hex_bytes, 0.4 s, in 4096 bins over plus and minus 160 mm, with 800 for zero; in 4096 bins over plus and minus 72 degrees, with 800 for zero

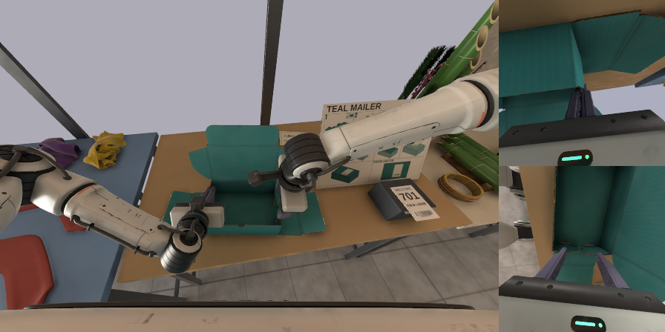R 95 455 242, 1 98 20, 1 -20 98, 75. L -131 489 300, 0 54 84, -100 0 -1, 2. Base. Head 0 50. Camera 541, 0 77 64, 100 0 0

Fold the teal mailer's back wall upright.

8667F68D692380980167F8378027DD7F475D7F3FFF800800800800800
